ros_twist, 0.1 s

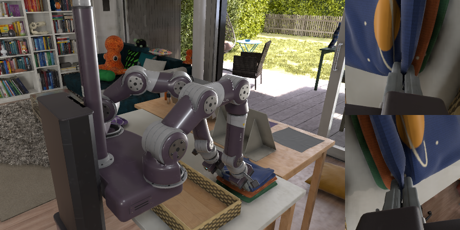R 501 -182 871, 55 1 -84, 84 0 55, 7. L 496 -37 867, 54 0 -84, -84 1 -54, 7. Base. Camera -363 -753 1602, 58 72 -38, 78 -63 0

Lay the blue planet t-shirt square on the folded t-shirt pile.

right_twist: {linear: {x: 0.002, y: 0.003, z: -0.009}, angular: {x: 0.02, y: 0.13, z: 0.00}}
right_gripper: {position: 0.032}
left_twist: {linear: {x: 0.001, y: 0.000, z: -0.006}, angular: {x: 0.02, y: 0.15, z: 0.00}}
left_gripper: {position: 0.032}
cmd_vel: {linear: {x: 0.000, y: 0.000}, angular: {z: 0.00}}
